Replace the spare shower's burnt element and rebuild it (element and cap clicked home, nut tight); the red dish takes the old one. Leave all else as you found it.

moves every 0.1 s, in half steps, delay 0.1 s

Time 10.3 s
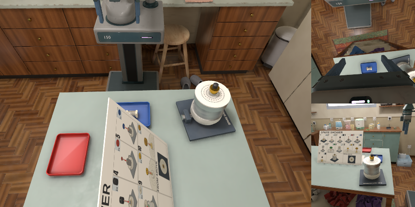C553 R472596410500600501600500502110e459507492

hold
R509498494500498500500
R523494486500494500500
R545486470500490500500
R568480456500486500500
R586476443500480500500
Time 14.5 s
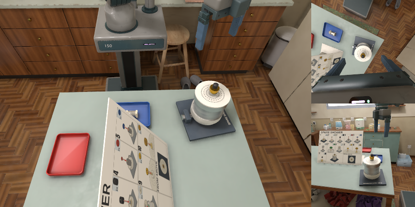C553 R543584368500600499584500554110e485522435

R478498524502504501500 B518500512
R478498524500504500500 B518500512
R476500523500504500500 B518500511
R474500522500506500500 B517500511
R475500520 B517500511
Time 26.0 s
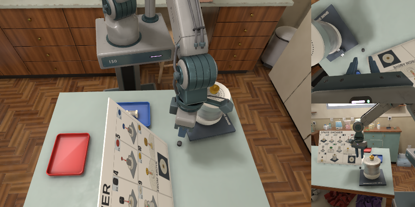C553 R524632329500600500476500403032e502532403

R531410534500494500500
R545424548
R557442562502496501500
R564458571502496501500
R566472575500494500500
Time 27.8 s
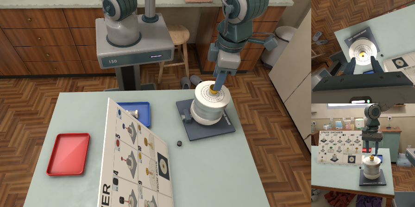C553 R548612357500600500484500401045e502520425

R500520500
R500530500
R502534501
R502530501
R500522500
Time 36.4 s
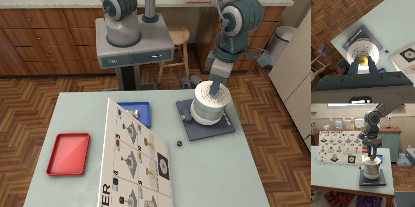C553 R548620357500600500457500410027e506522424

R500500500500494500500
R500500500500468500500
R500500500500434500500
R500500500500402500500
R498500499500384500500
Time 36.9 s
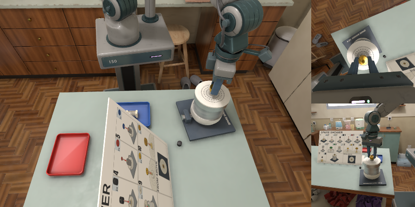C553 R548620357500600500497500400027e504522422

R500500500499376502500
R500500500499374502500
R500500500499374502500
R500500500499374502500
R500500500501374503500
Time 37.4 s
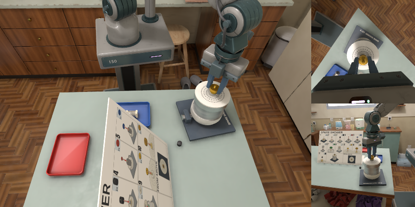C553 R548620357500600500588500452027e498521418

R500500500501374503500
R500500500501374503500
R500502500501372503500e476502478
R500502500499372502500
R500502500499374502500
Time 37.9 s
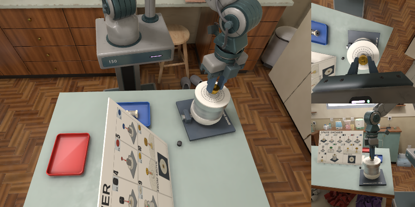C553 R548620357500600500587499549027e493522414

R500502500499374502500
R500502500498374503500
R500502500498374503500
R500502500499374502500
R500502500499372502500
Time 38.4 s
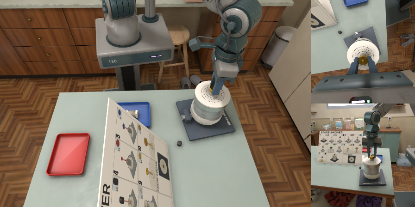C553 R548619357500600500495500600027e488523409

R500502500499372502500
R500502500501374503500
R500502500501374503500
R500500500501374503500
R500500500501376503500e472518470
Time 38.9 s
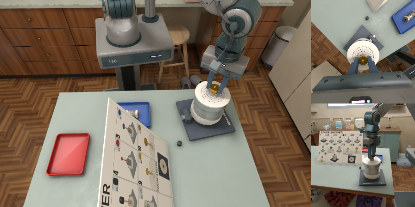C553 R548619357500600500408500539027e482525404

R500500500501390503500
R500500500502412501500
R500500500502448501500
hold
hold
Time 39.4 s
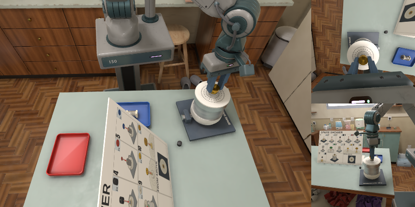C553 R548619357500600500406500466027e477528398

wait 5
R502492501
R502482501
R502466501
R502448501
R504438498498508499500
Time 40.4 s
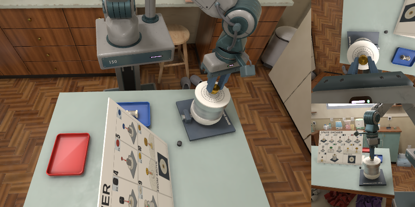C553 R548618357500600501406500467028e477528398

R505454492497520501500
R512486481499522502500
hold
hold
R498500499
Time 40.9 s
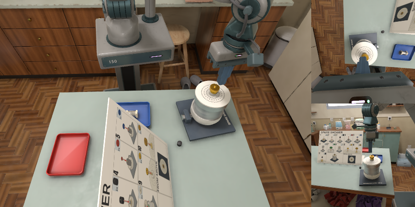C553 R550610354500600500403500478000e478527400

R498500499
R500500500500500500540
R498500503500512500540
R497500505501526498540
R497502505501548498500
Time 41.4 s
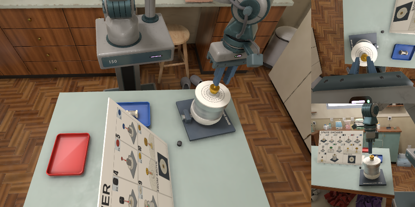C553 R550610355500600500402500480037e478527400

R497504505500568500500
R496506507500590500500
R496508507498608499500
R494506506498616499500
R496506507498618499500
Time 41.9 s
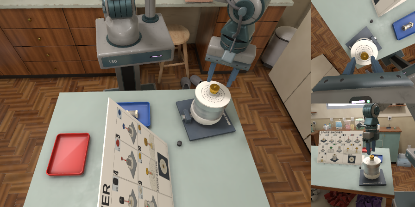C553 R549611356500600500410500544046e481524405

R497506505501620498500
R499508502501620498500
R498506499500620500500
R500508500500620500500
R500506500498620499500
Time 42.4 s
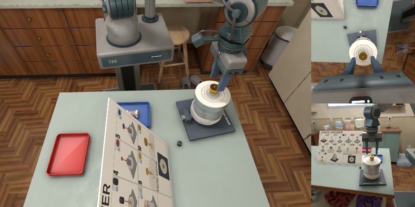C553 R549613357500600500494500600046e486522410

R500506500498618499500
R500506500501618498500
R500508500501620498500
R498508499500620500500
R499508502500620500500
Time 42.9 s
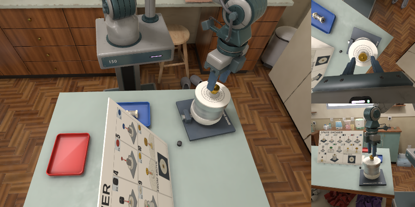C553 R549615357500600500589500545046e492521415

R500508500499620497500
R500508500499618497500
R500506500500618500500
R500506500500620500500
R500508500500620500500
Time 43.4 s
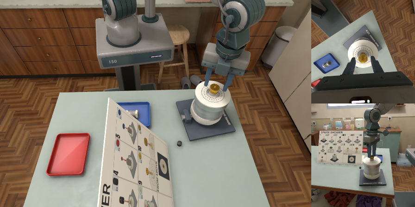C553 R549617357500600500589500454046e496521418

R498508499499620497500
R500506500499618497500
R500506500500618500500
R500506500500606500500
R500506500500586500500
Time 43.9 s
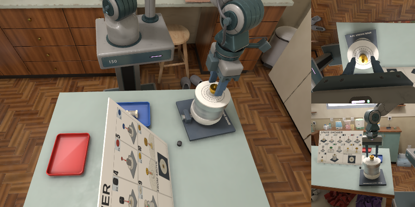C553 R549619357500600500494500400046e503522422

R500502500498558499500
R500502500500532500460
R500502500500514500460
R498500499500504500462
hold
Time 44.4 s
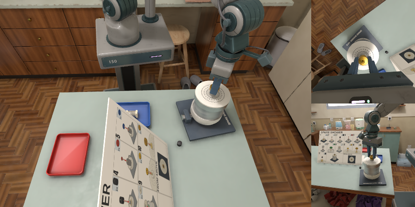C553 R549620357500600500458500409027e504522423

hold
hold
R499500502500468500500
R499500502500432500500
R499500502500400500500
R498500499500384500500
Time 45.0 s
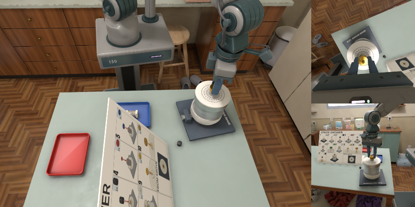C553 R549620357500600500487500401027e503522422

R498500499499376502500
R498500499499374502500
R498500499499374502500
R498502499499374502500
R499502497499374502500
